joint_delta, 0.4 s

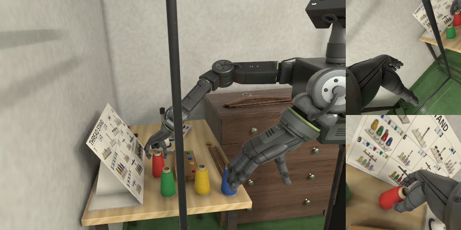R joints 93 13 -117 70 63 -53 79, 657 -48 95, 0 0 -100, 100 -8 0, 51, tips 12 7 105, 20 71 106, 5 71 105, -8 33 56, -18 33 50. L joints 52 118 -40 127 101 -56 20, 370 422 317, 0 0 -100, -100 0 0, 81, tips 13 10 103, 18 -89 104, 3 -90 105, -11 -90 102, -24 -88 86. Torso joints 680. Base. Camera 476 829 605, 11 -93 -35, -99 -10 -6

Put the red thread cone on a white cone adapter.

R500498493499500508500494t500504500i500497500m500495500r500500500l500500500 L500500500500500499500500 B500500500
